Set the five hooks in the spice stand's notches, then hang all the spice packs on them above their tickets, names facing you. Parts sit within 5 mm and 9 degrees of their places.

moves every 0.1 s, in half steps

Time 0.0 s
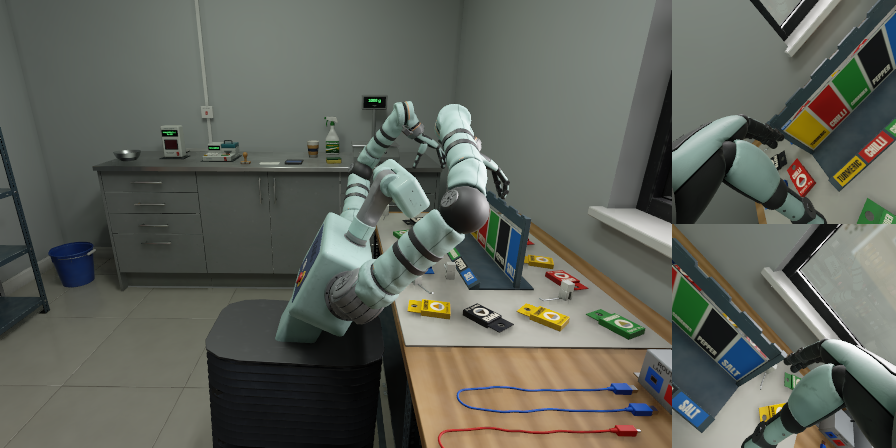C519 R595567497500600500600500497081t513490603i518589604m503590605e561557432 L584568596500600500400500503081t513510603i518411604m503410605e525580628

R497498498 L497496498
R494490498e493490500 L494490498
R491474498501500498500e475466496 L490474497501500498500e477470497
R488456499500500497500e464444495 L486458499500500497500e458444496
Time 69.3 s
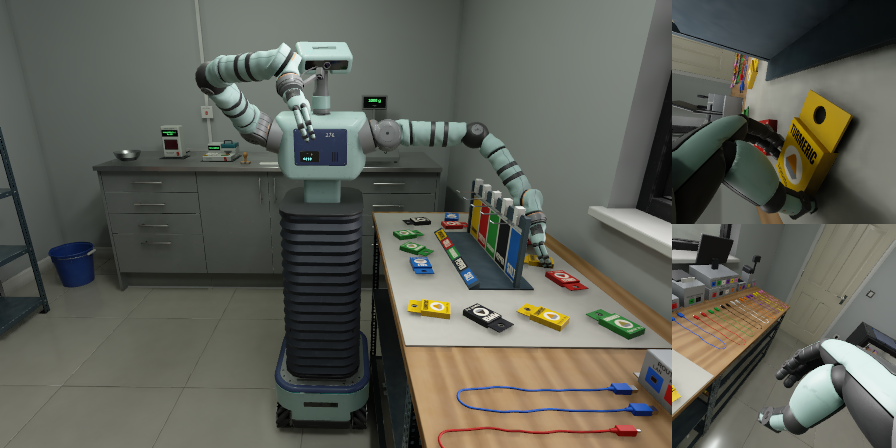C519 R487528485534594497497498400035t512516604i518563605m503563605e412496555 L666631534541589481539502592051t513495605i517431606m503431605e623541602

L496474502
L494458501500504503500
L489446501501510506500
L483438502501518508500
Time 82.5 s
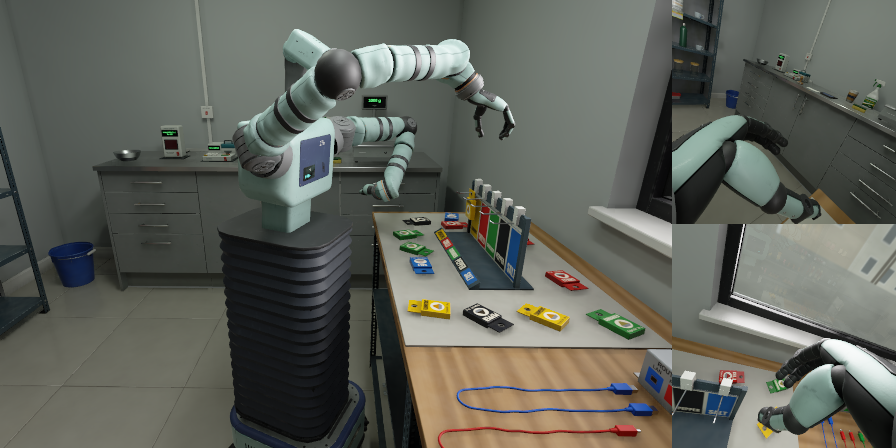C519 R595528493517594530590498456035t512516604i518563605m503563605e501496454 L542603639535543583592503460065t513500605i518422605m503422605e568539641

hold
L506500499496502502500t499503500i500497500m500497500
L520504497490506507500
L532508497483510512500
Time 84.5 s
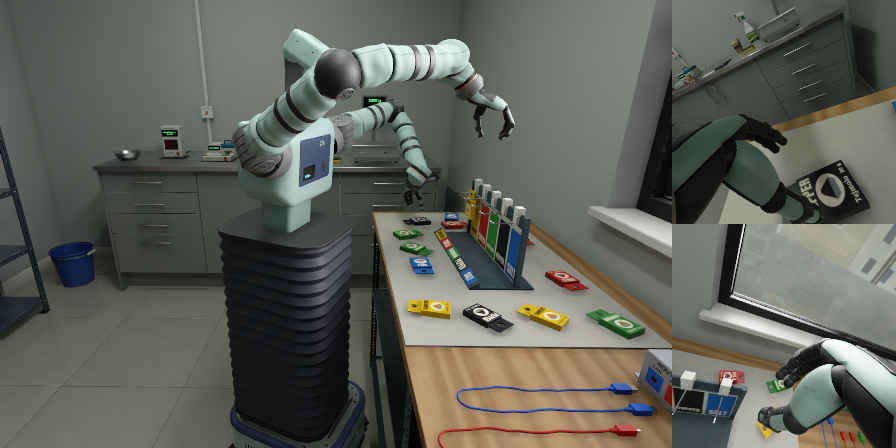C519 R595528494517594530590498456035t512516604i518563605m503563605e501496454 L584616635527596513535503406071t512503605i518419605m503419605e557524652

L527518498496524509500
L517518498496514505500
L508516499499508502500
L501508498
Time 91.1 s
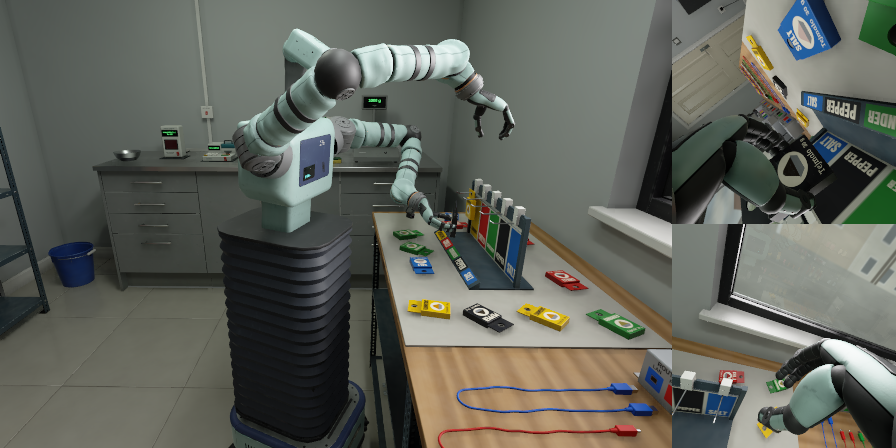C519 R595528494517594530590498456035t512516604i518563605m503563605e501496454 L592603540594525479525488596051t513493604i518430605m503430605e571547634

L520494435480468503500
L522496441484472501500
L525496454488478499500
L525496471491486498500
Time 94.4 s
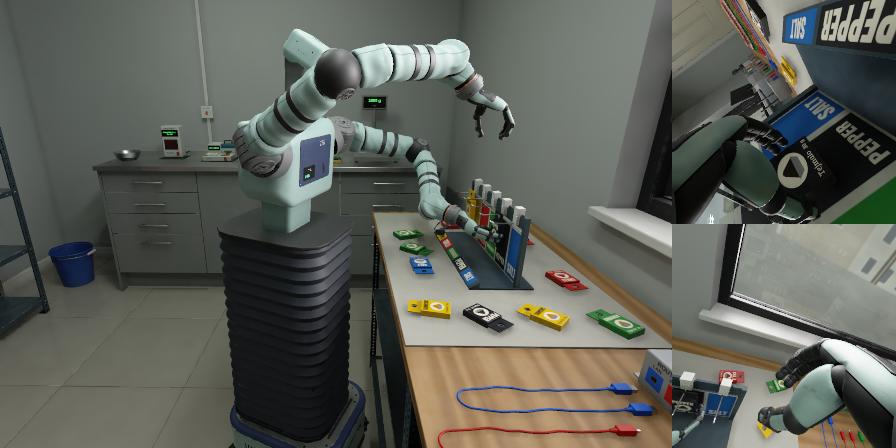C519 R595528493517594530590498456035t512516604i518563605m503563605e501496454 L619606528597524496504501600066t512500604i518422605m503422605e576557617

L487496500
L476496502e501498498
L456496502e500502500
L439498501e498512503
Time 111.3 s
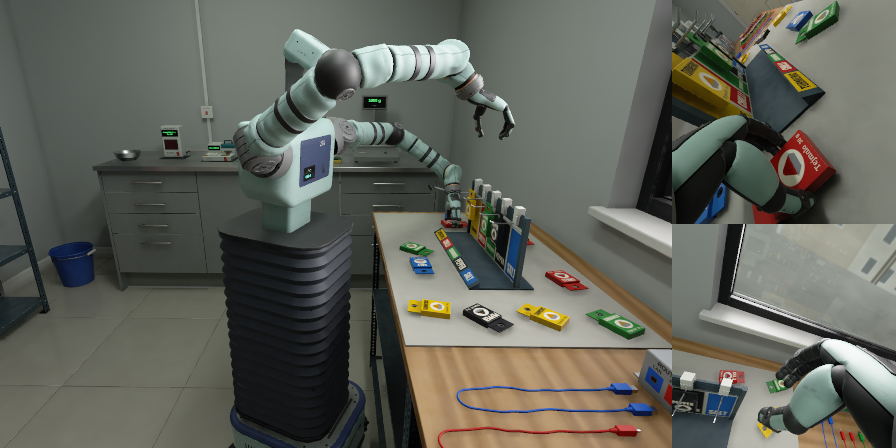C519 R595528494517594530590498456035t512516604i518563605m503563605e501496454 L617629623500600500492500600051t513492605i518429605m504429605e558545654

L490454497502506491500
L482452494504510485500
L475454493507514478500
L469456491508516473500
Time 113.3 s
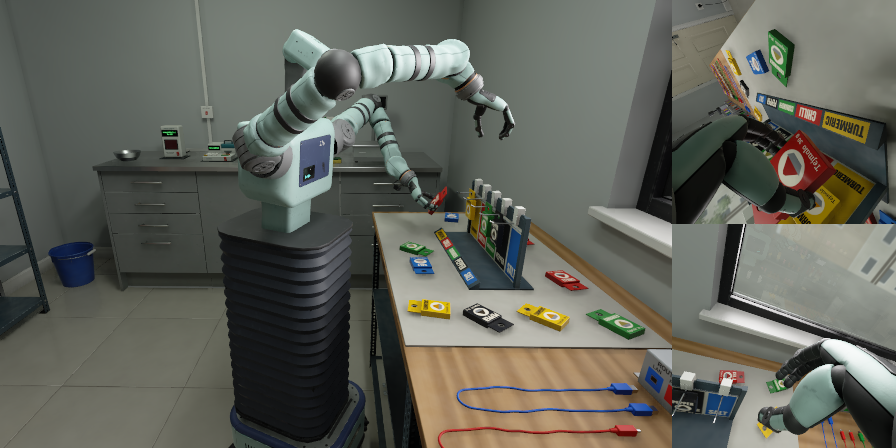C519 R595528494517594530590498456035t512516604i518563605m503563605e501496454 L591603596590543493519475595051t513492605i518429605m504429605e537521666

L506500436483500467500
L507500438480496470500
L510500437479494471500
L513500440479492471500
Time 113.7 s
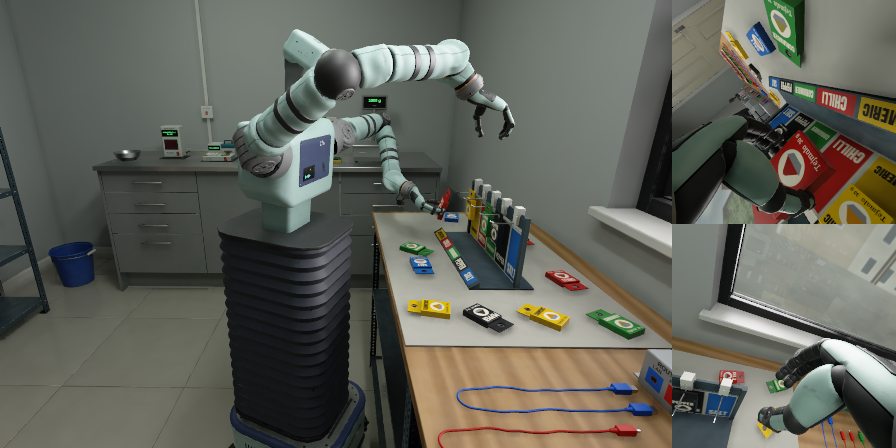C519 R595528494517594530590498456035t512516604i518563605m503563605e501496454 L594603583597520491512485598051t513492605i518429605m504429605e547539663

L515502444478490473500
L516502452480490477500
L520500460485492483500
L519500475490494490500
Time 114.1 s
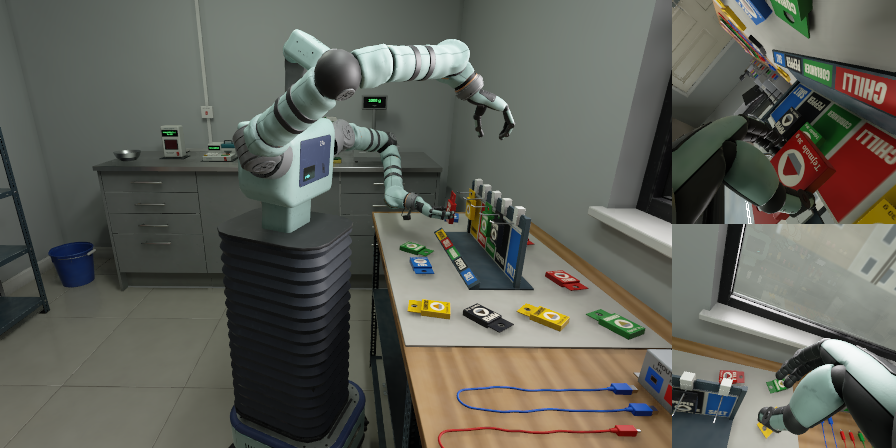C519 R595528494517594530590498456035t512516604i518563605m503563605e501496454 L599603572600503496504498600051t513492605i518429605m504429605e552557657

L515498487495498494500
L506498495
L501496498500500500500
hold
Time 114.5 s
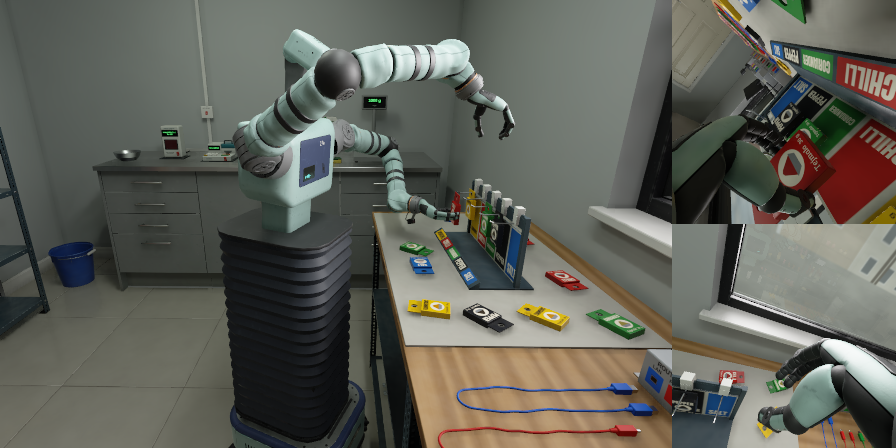C519 R595528494517594530590498456035t512516604i518563605m503563605e501496454 L601603571600500498502500600051t513492605i518429605m504429605e553560655

hold
L500498500501500498500
L504500501
L511500499501500498500
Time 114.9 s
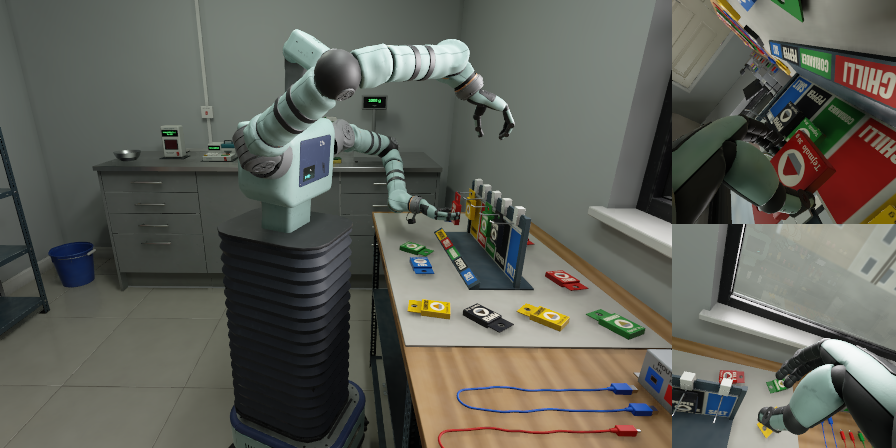C519 R595528494517594530590498456035t512516604i518563605m503563605e501496454 L602604571600500498502500600051t513492605i518429605m504429605e553560655

L517500498502500497500
L521500499
L526500499
L530500497
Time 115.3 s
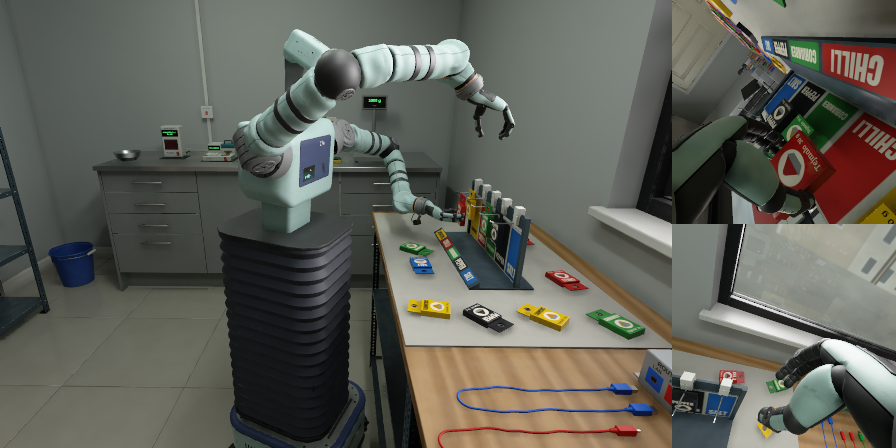C519 R595528494517594530590498456035t512516604i518563605m503563605e501496454 L607604571600498498502498600051t513492605i518429605m504429605e555560654

L531500499
L534498498
L535496497
L531496499
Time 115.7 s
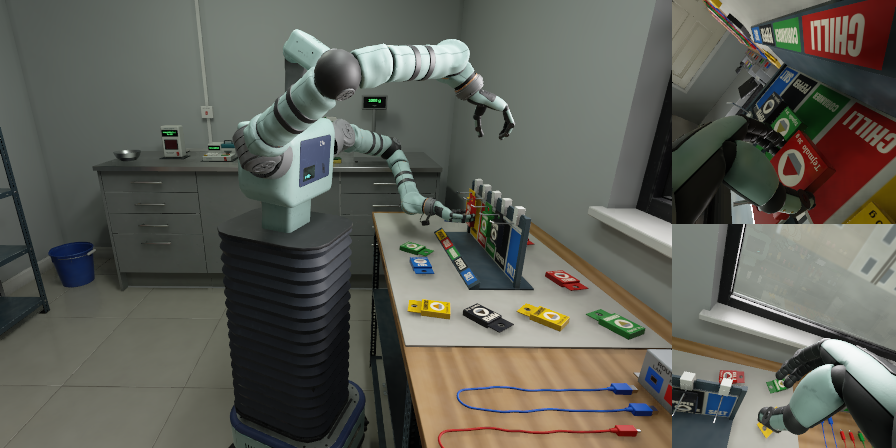C519 R595528494517594530590498456035t512516604i518563605m503563605e501496454 L616605570600498498502499600051t513492605i518429605m504429605e556560652

L527496498
L518496499
L510498500t500491499i499506500m500504499
L503502500t500497500i500502500m500501500
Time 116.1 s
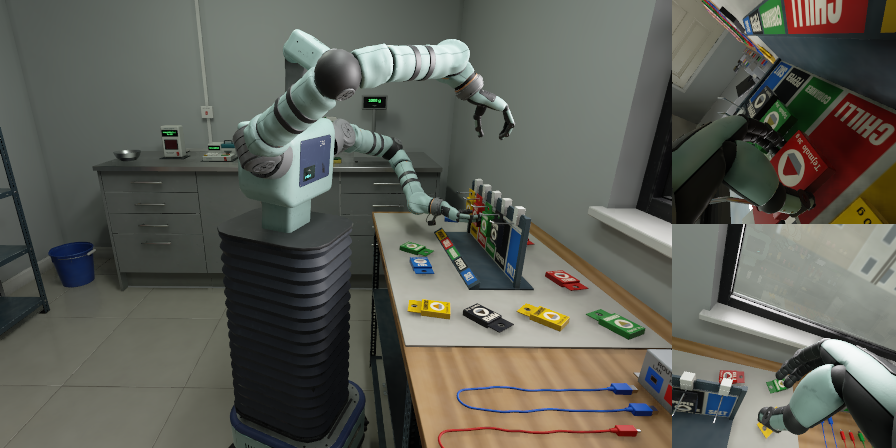C519 R595528494517594530590498456035t512516604i518563605m503563605e501496454 L621605570600498498502499600051t513493604i518429605m504429605e557561651

L498504499t500501500i500499500m500499500
Lt500501500i500498500m500498500
Lt500501500i500498500m500498500
Lt500502500i500498500m500497500
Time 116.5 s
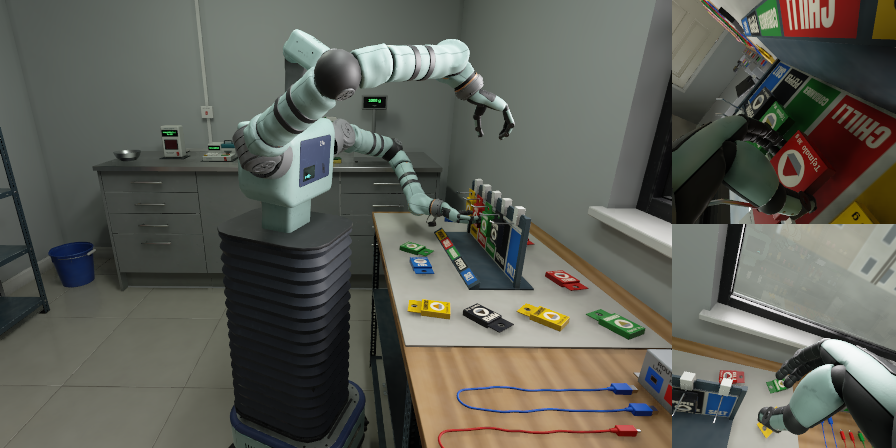C519 R595528494517594530590498456035t512516604i518563605m503563605e501496454 L621606570600498498502499600055t513495604i518427605m504427605e557561651

Lt500505500i500494500m500495500
Lt500505500
hold
Li500499500
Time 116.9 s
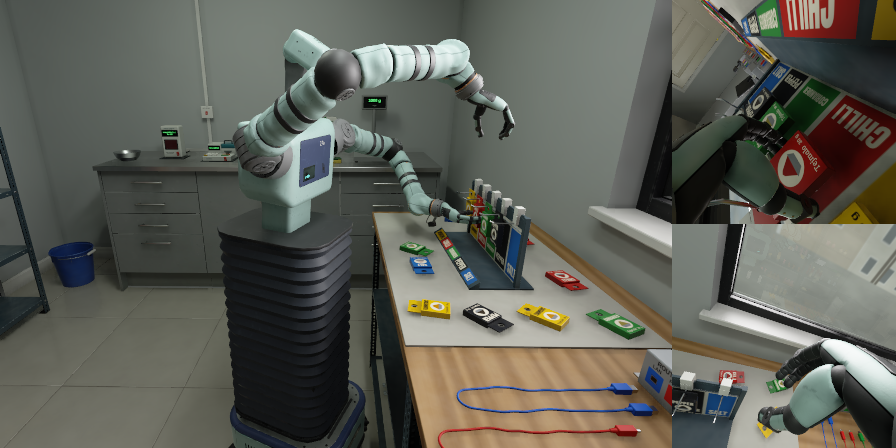C519 R595528494517594530590498456035t512516604i518563605m503563605e501496454 L621606570600498498502499600065t513499604i518422605m504422605e557561651

L487496500
L474498501
L457498500e495498506
L442496501
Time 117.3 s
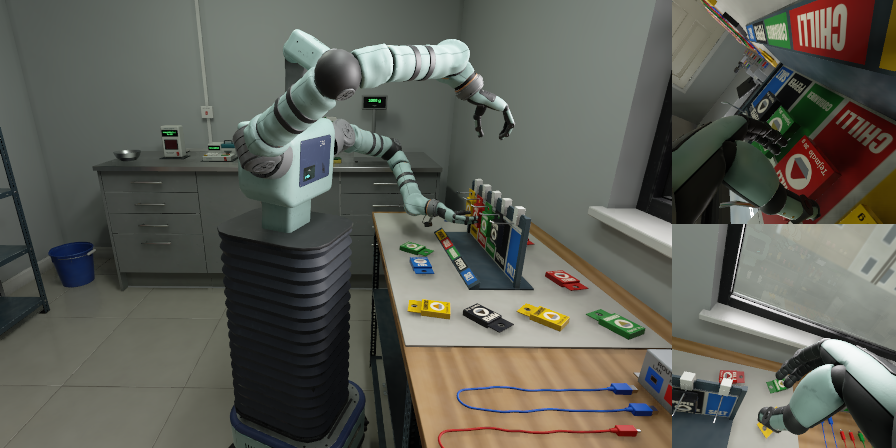C519 R595528494517594530590498456035t512516604i518563605m503563605e501496454 L616606570600499498502498600065t513500604i518421605m504422605e556561652

L432494506498498503500
L429494516495494506500t500502500i500498500m500497500
L440490532491490508500t500503500
L455488546487484513500i500498500
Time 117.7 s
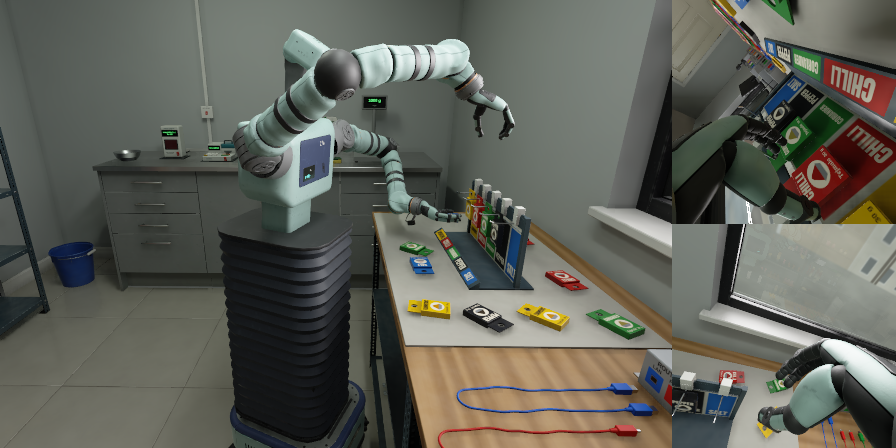C519 R595528493517594530590498456035t512516604i518563605m503563605e501496454 L602606575600503502498502600069t512501604i518420605m504420605e551560657

L468488558485480519500t500501500
L477486566483478522500
L482484569483478522500e479446524
L485484569483478522500
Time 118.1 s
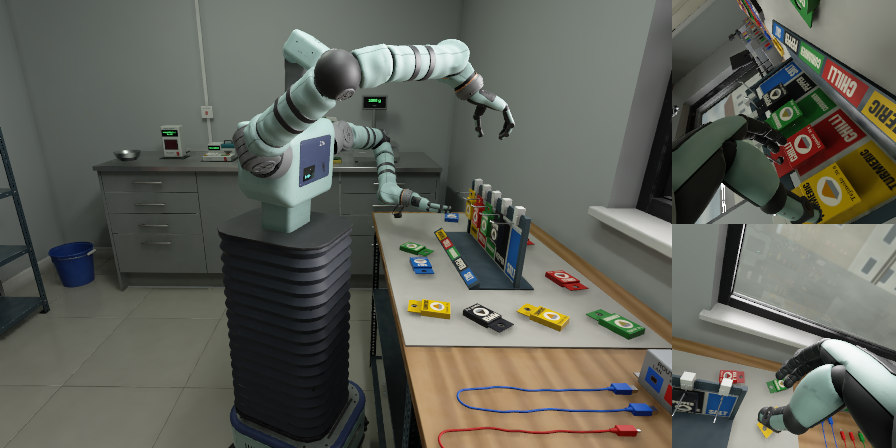C519 R595528494517594530590498456035t512516604i518563605m503563605e501496454 L596604589597521516481513597071t512503604i518419605m504419605e546551664

L488486569483476522500
L492490570483476522500
L502494567483476522500
L513500563483476522500
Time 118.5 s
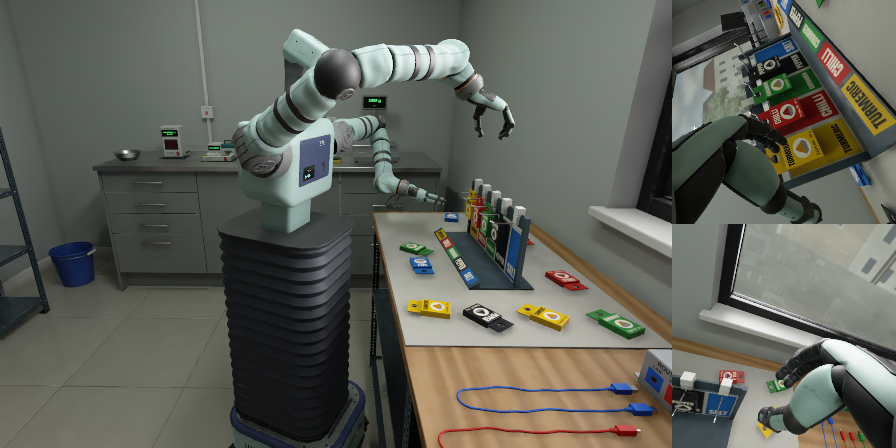C519 R595528494517594530590498456035t512516604i518563605m503563605e501496454 L595603605587540528462520590071t512503604i518419605m504419605e541537667

L527506556483478522500
L539510550483478522500
L553512543482476524500
L560510536483476522500
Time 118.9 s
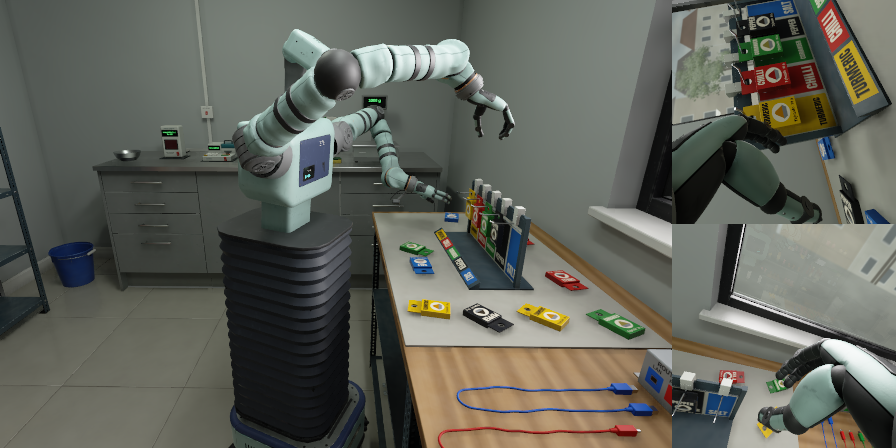C519 R595528494517594530590498456035t512516604i518563605m503563605e501496454 L603606617573559535443523579071t512503604i518419605m504419605e540530666

L565508530485478523500
L571506526483478525500
L572504525483478522500
L572502525483476522500
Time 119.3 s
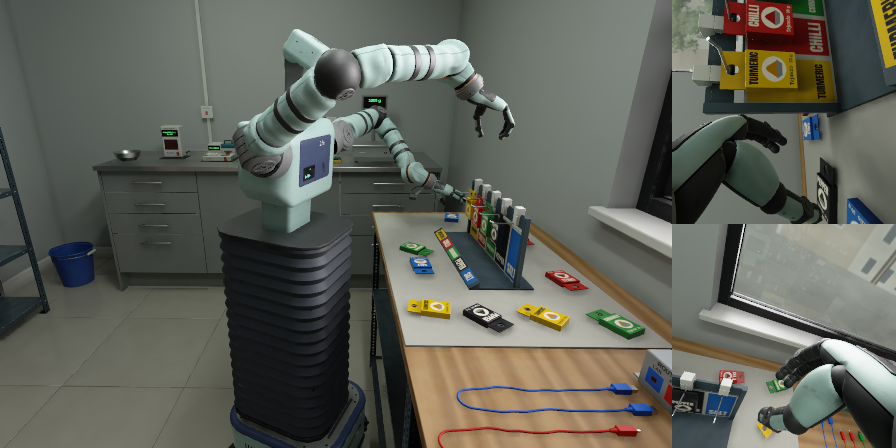C519 R595528494517594530590498456035t512516604i518563605m503563605e501496454 L619609623555575538427521565071t512503604i518419605m504419605e542531665

L572504525483476522500
L571506526483478522500
L567508531483478522500
L563510536483478522500
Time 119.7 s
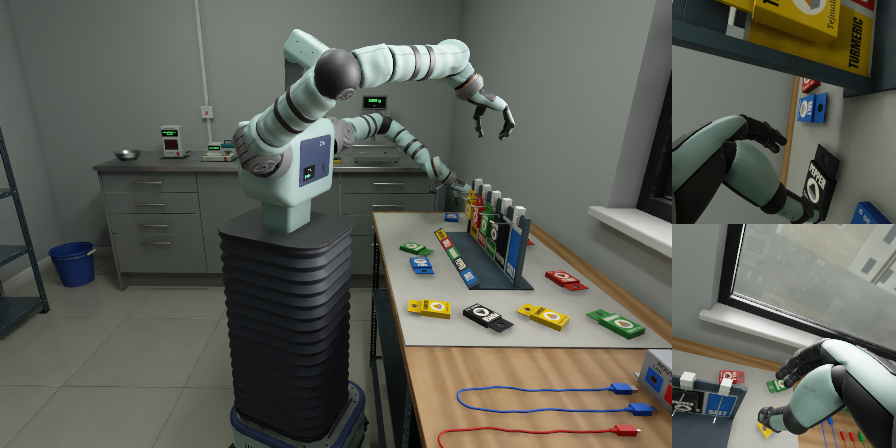C519 R595528494517594530590498456035t512516604i518563605m503563605e501496454 L634612630534588534413514548071t512503604i518419605m504419605e548537662

L560512541483478522500
L557514541483478522500e544516463
L549518538485480519500e543520460
L538522532491484516500e535532464
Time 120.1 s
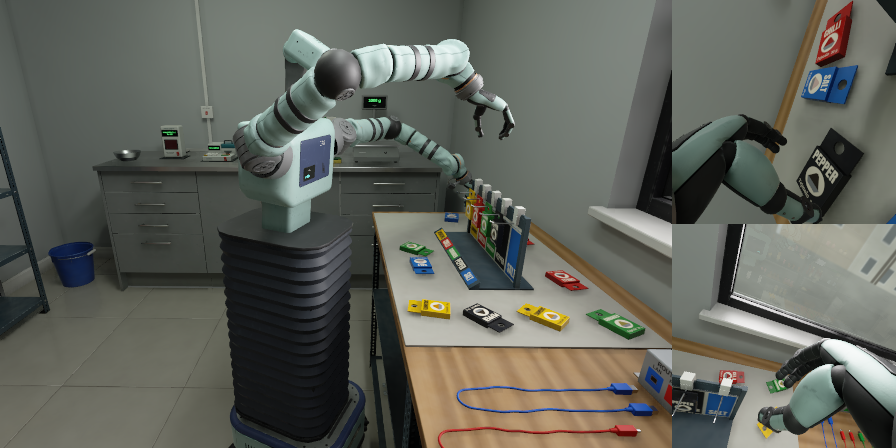C519 R595528494517594530590498456035t512516604i518563605m503563605e501496454 L647616638514596526405505532071t512503604i518419605m504419605e557541655

L521522521494490511500
L509518512496494505500
hold
L497500500
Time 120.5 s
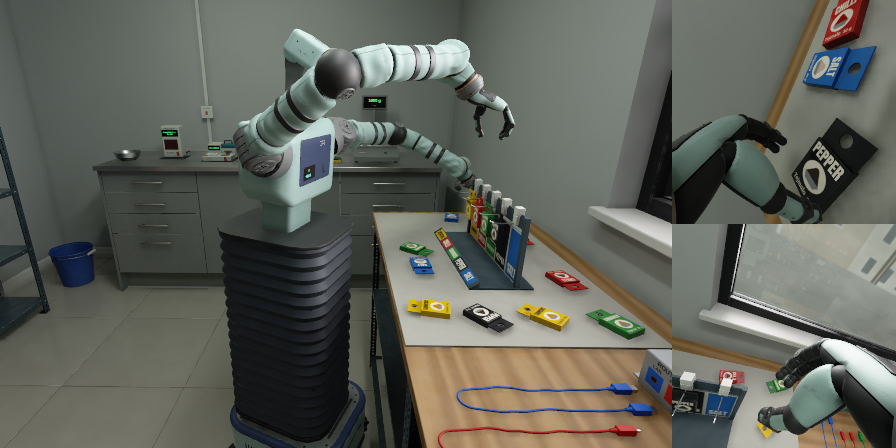C519 R595528494517594530590498456035t512516604i518563605m503563605e500496454 L650621641507597523404501527071t512503604i518419605m504419605e560546651

L496498499500500500500
hold
L497496498
hold
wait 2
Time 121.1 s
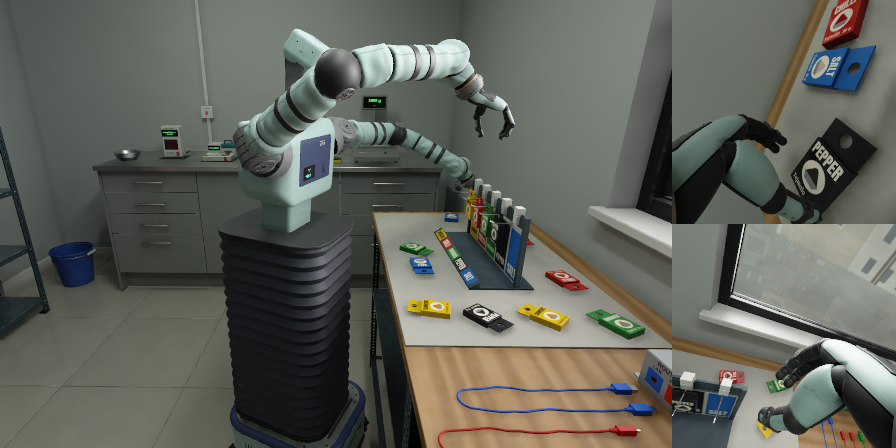C519 R595528494517594530590498456035t512516604i518563605m503563605e501496454 L650621641507597523404501527071t512503604i518419605m504419605e560546651

L496494499
hold
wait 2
L497504498
L496512499
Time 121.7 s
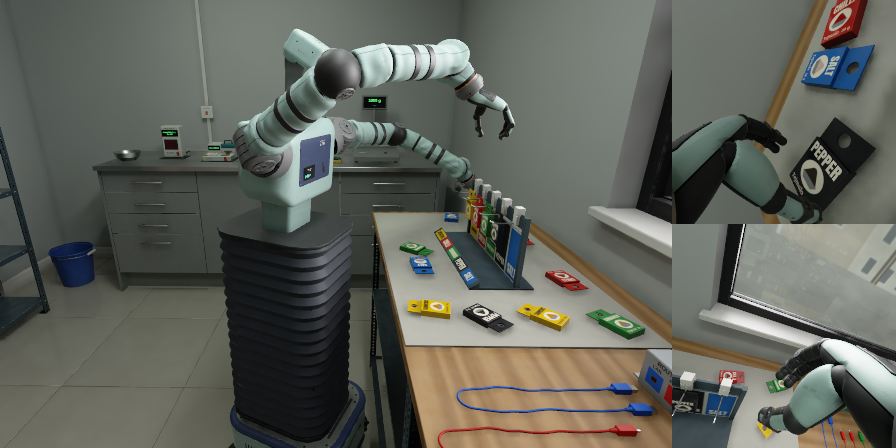C519 R595528494517594530590498456035t512516604i518563605m503563605e501496454 L650622641507597523404501527071t512503604i518419605m504419605e560546651

L496522499
L496528499t500497500i500504500m500503500
L496528499t500495500i500506500m500506500
L495524496t500495500i500506500
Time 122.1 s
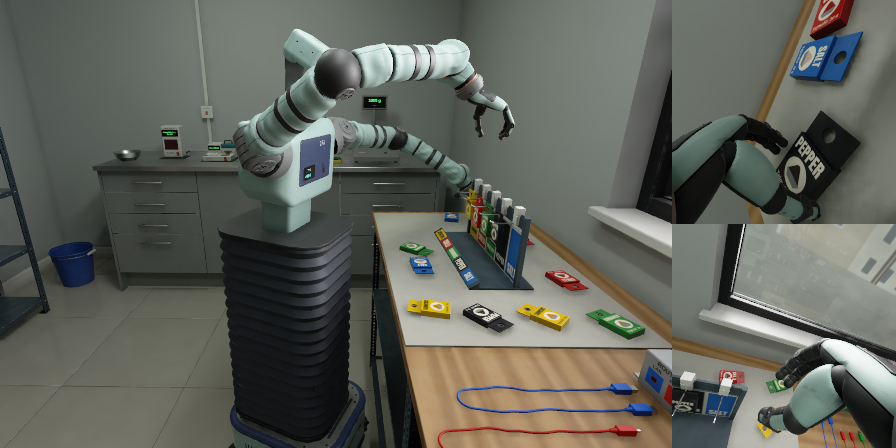C519 R595528494517594530590498456035t512516604i518563605m503563605e501496454 L650628641507597523404501527065t513500604i518422605m504422605e561550650

L497516498t500495500i500506500m500505500
L496508499t500495500i500506500m500505500
L496500499t500495500i500506500m500505500
Lt500495500i500506500m500505500
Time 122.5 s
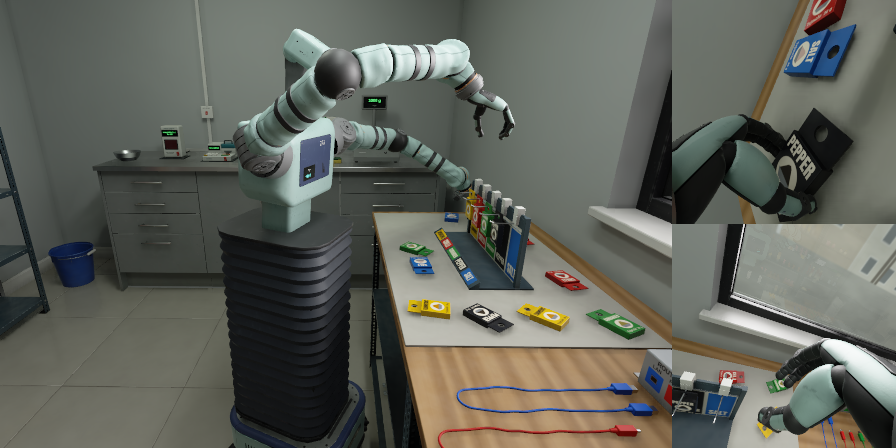C519 R595528494517594530590498456035t512516604i518563605m503563605e501496454 L650631641507597523404501527054t513495604i518429605m504428605e561552649

Lt501500500i500500501m500505500
Lt500496500i500502500m500501500
Lt500490500i500505500m500501500
L497496498500502500500t500485499i500509499m500502499
hold
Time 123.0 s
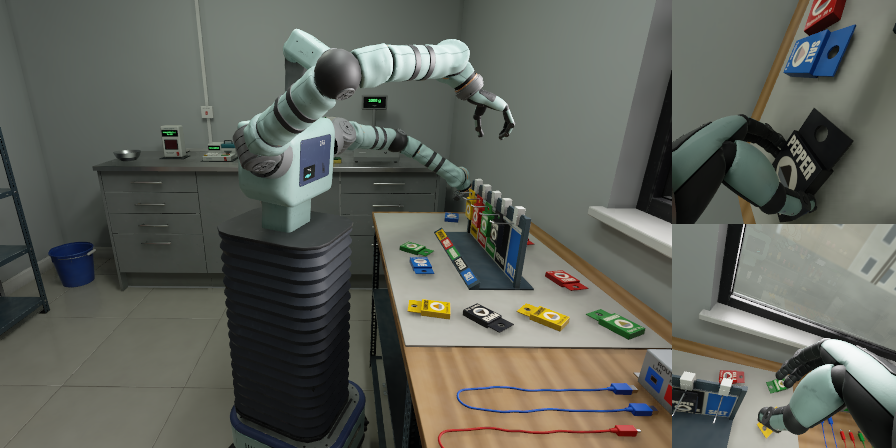C519 R595528494517594530590498456035t512516604i518563605m503563605e501496454 L650631641507597523404500528052t513494604i518430605m504429605e561552649

Li500509499m500505499
L496494499m500505500
L496484499
L497472498
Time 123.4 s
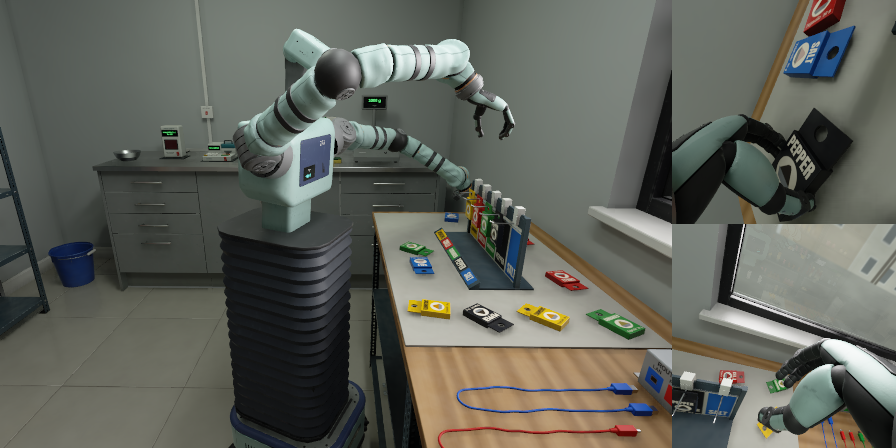C519 R595528494517594530590498456035t512516604i518563605m503563605e501496454 L650630641507597523404500528051t513494604i518431605m504430605e561551649

L498454493503504500500
L496438489507508500500
L496420479512516501500
L495410471516522502500
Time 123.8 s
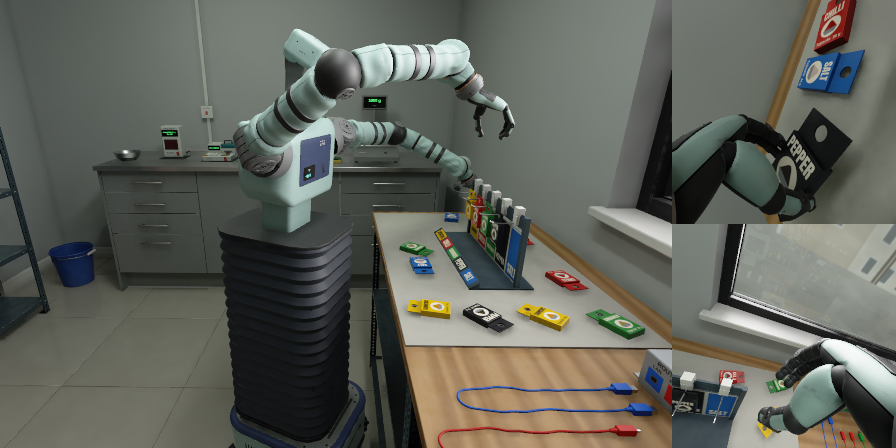C519 R595528494517594530590498456035t512516604i518563605m503563605e500496454 L650618639509596527406499534051t512494604i518431605m504430605e560544652

L494404465519526502500
L495400461522528501500
L495398461522530501500
L494398462523530500500
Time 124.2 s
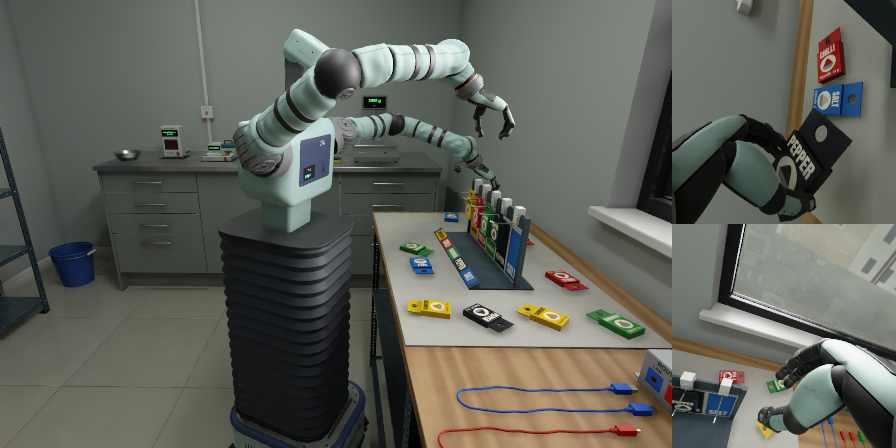C519 R595528493517594530590498456035t512516604i518563605m503563605e501496454 L650597631515591540415491553051t512494604i518431605m504430605e558535653

L494400462523528500500
L495402464526528499500e504468488
L494404462524528498500
L492408461524526498500
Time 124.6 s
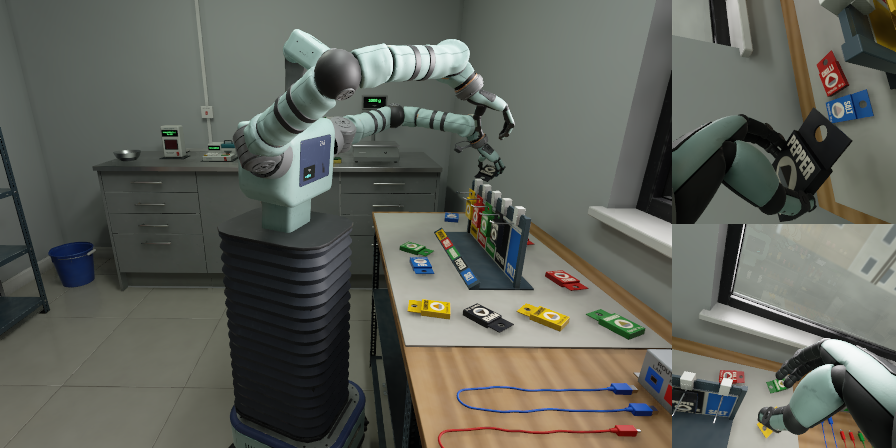C519 R595528494517594530590498456035t512516604i518563605m503563605e501496454 L649578625524583550427482566051t512494604i518431605m504430605e558528652

L488422460524526501500
L483440459525528504500
L477458457525528504500
L473472457524526505500
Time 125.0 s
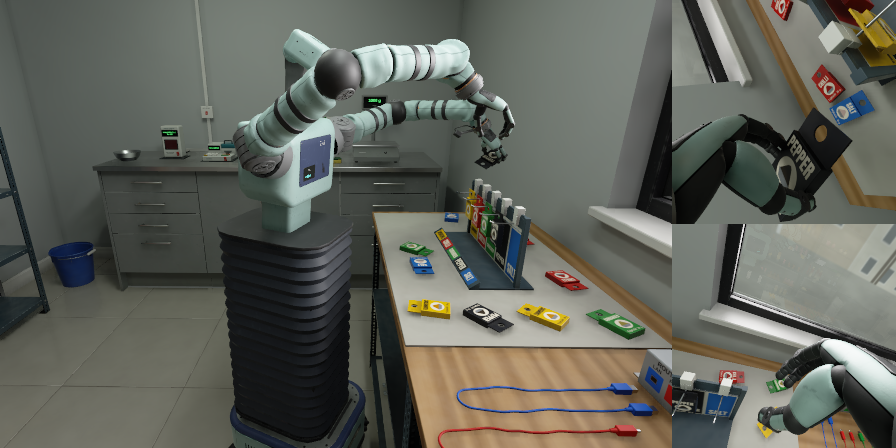C519 R595528494517594530590498456035t512516604i518563605m503563605e501496454 L647563616535573558442468575051t512494604i518431605m504430605e560525649

L470482457524526508500
L468490456524526508500
L466496456524526508500
L464500458523526510500
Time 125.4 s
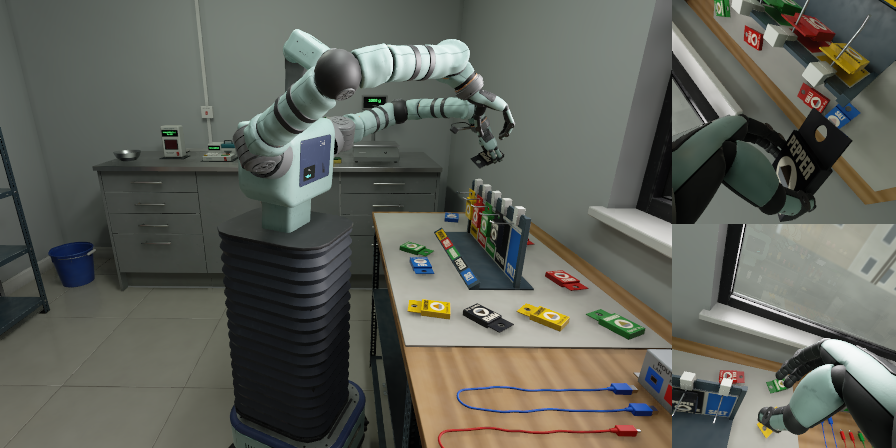C519 R595528494517594530590498456035t512516604i518563605m503563605e501496454 L640560606544563564462449577051t513494604i518431605m504430605e562524646

L466500456523526510500
L466498459524526508500
L468498460524526508500
L468500460524526508500t502486499i499509499
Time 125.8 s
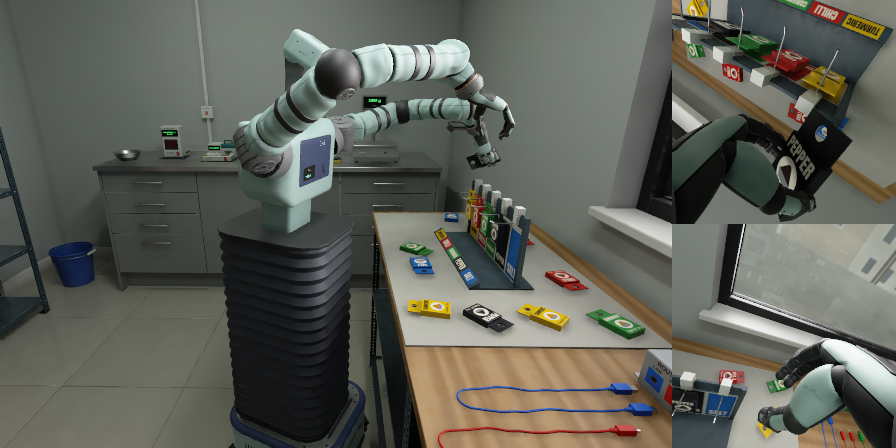C519 R595528494517594530590498456035t512516604i518563605m503563605e501496454 L635560598552556564479435573051t513494604i518431605m504430605e565524642

L469500461525526507500
L469498461525526507500
L468498463525526507500
L470500464525524507500
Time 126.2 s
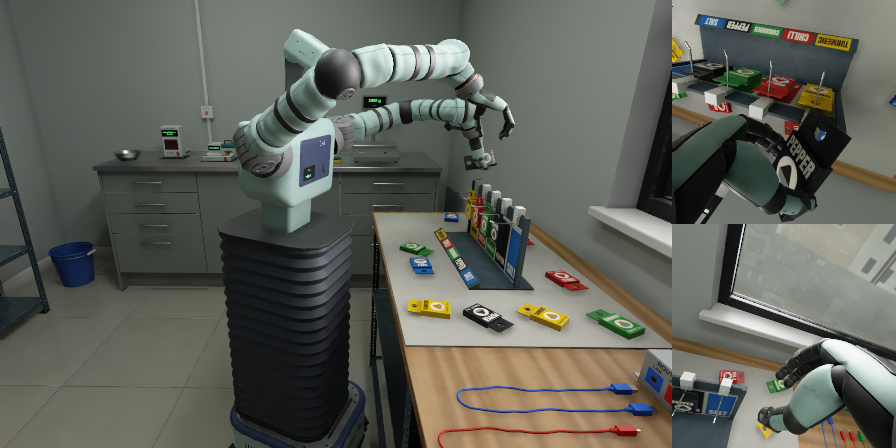C519 R595528494517594530590498456035t512516604i518563605m503563605e501496454 L628561589564546562499420560051t514494604i518431605m504430605e568523638

L470500464526524505500
L470500464526526505500t500487499m500504499
L470498464526526505500
L470498467526524505500
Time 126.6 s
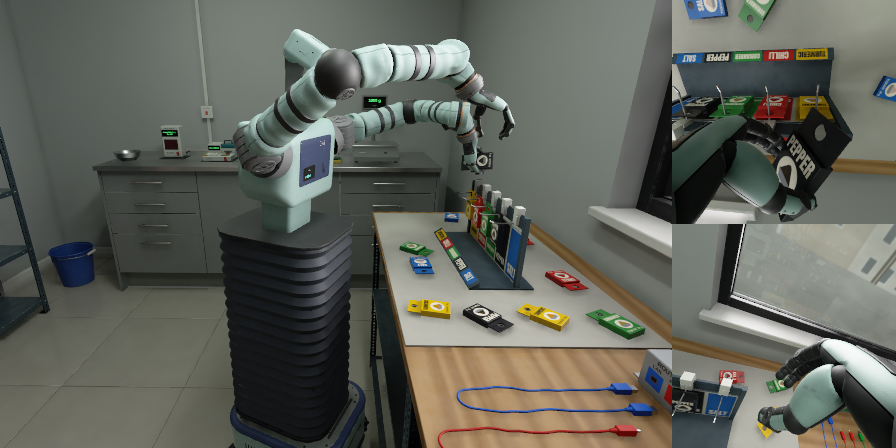C519 R595528494517594530590498456035t512516604i518563605m503563605e501496454 L623561582573537558511411544051t514494604i518431605m504430605e571523631

L470498467526524505500
L470500467526524505500
L471500465528526503500
L473500467528526503500
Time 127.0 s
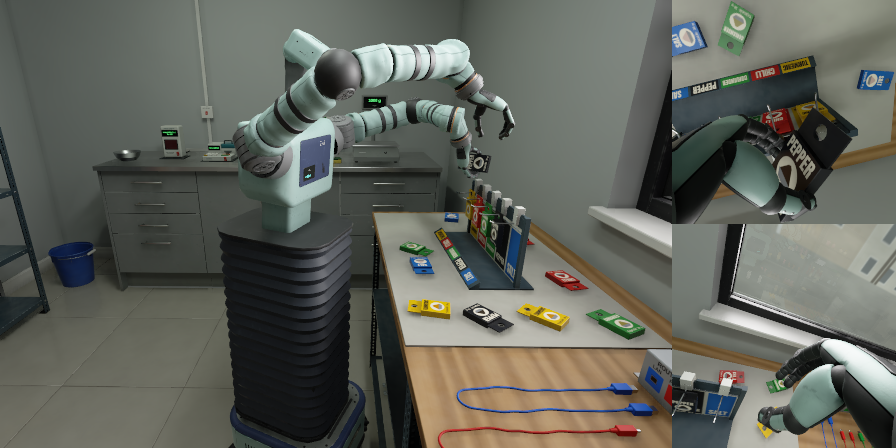C519 R595528493517594530590498456035t512516604i518563605m503563605e501496454 L617562573583528548521404519051t513494604i517431605m504430605e573522624

L472498468525524504500t499487499
L472498468525522504500
L470498467528524503500
L472500468529524502500
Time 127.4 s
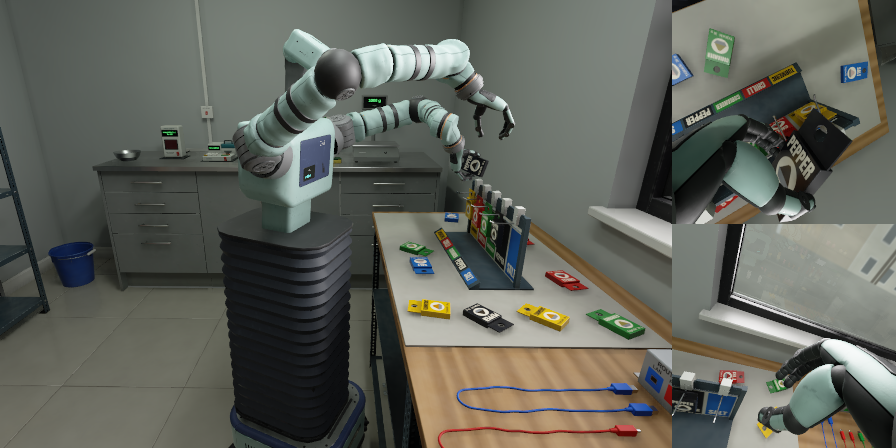C519 R595528493517594530590498456035t512516604i518563605m503563605e501496454 L612562566590522537525403495051t512494604i517431605m504430605e575520617

L472498468526524502500
L472498468526524502500
L472498468527524501500
L470500467527524501500
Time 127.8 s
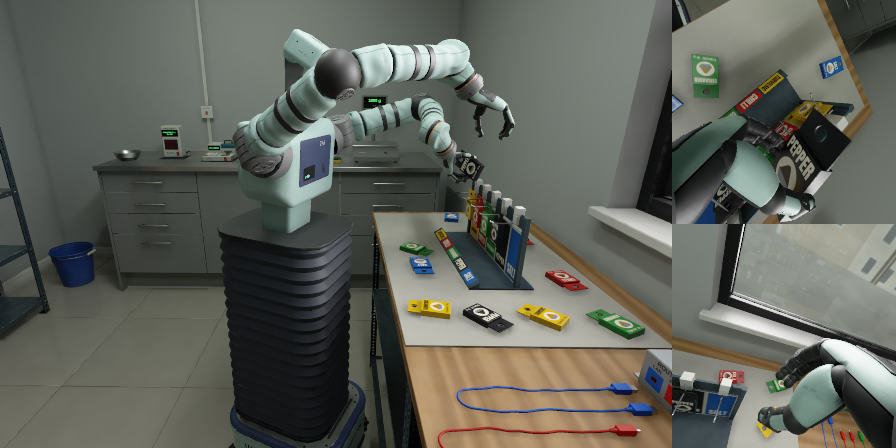C519 R595528493517594530590498456035t512516604i518563605m503563605e501496454 L606562558596516524523407470051t512494604i517431605m504430605e576518608

L471500465529524502500
L473500467529524502500
L474506468528524503500e495486451
L476510469528522503500e493486450
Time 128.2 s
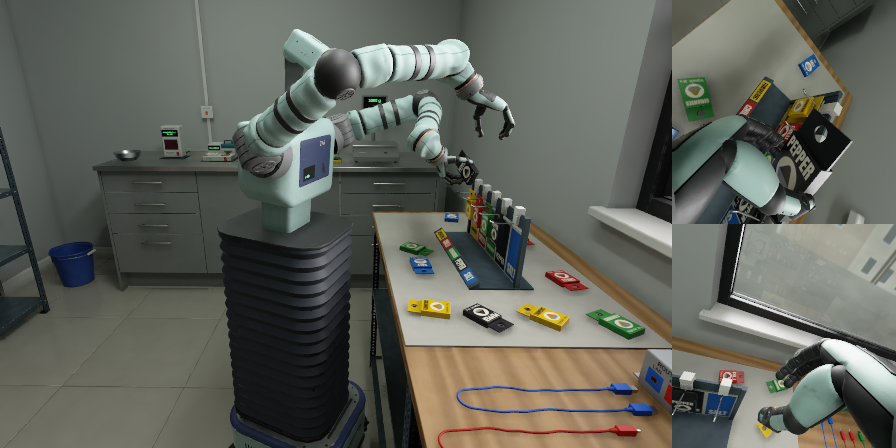C519 R595528493517594530590498456035t512516604i518563605m503563605e501496454 L601563550599515509517417447051t512494604i517431605m504430605e576515597

L480514470529520502500e493492447
L482520471530518503500e493496447
L485526473532516504500e493506444
L488532476533514503500e491512440
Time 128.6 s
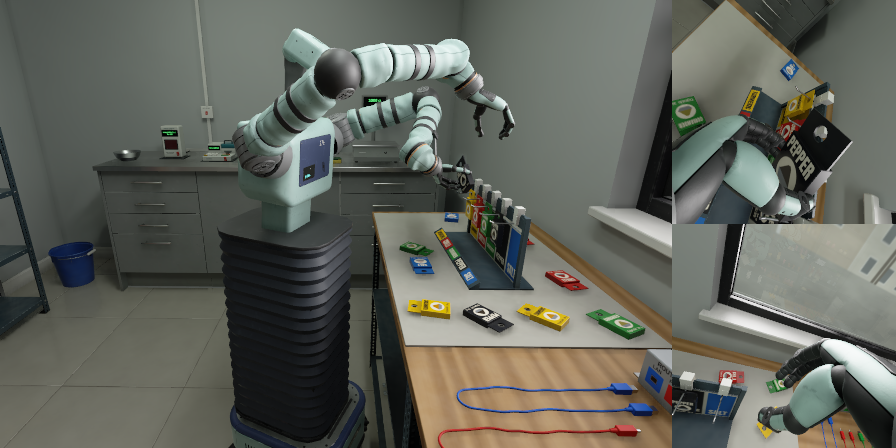C519 R595528493517594530590498456035t512516604i518563605m503563605e501496454 L597568543599516499510432427051t512494604i517431605m504430605e574513585

L493540477533512503500e489516439
L496542479535512504500e489524441
L496546479536510502500e486526439
L496550479536508502500e485532438
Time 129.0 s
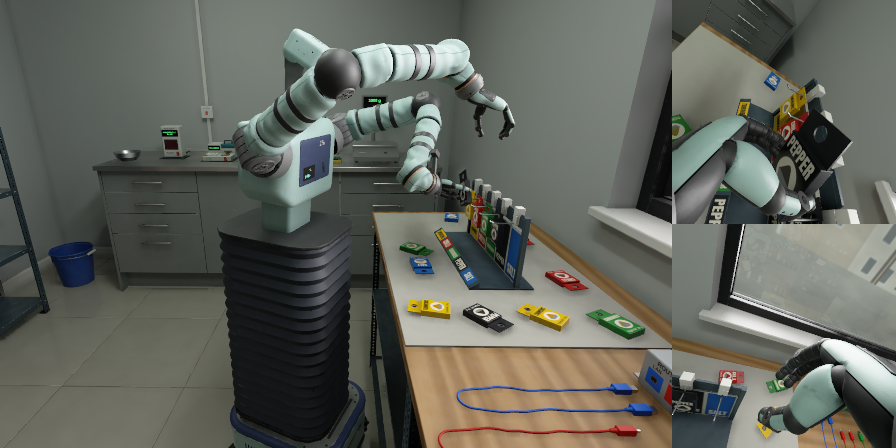C519 R595528493517594530590498456035t512516604i518563605m503563605e501496454 L597578538598519495504454411051t512494604i517431605m504430605e571517572

L496552479535508504500t502487499e487550445
L495554476535508504500
L497558475535506504500
L498562473534506501500e473564444
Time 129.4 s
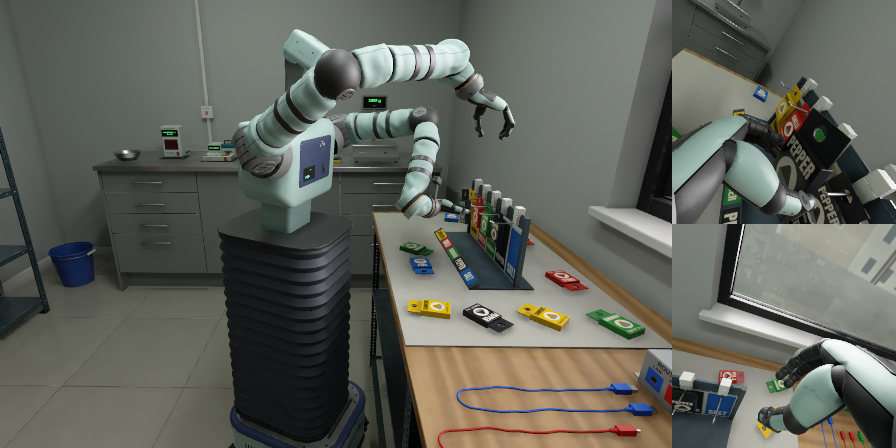C519 R595528493517594530590498456035t512516604i518563605m503563605e501496454 L597591533597523496500480402051t513494604i517431605m504430605e567528559

L504554475530504500500e472562454
L509546479523502503500
L513532487515502504500
L515516497507502500500
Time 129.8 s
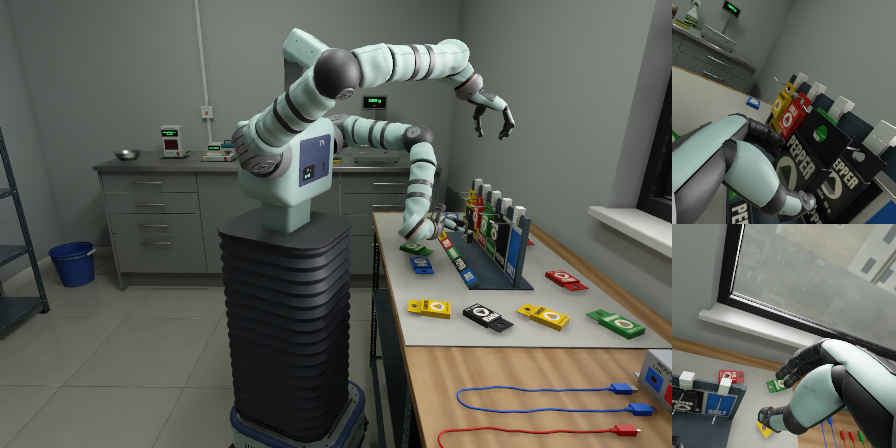C519 R595528493517594530590498456035t512516604i518563605m503563605e501496454 L599602528597525499499499400051t513494604i517431605m504430605e562540552

hold
L500498503
hold
hold
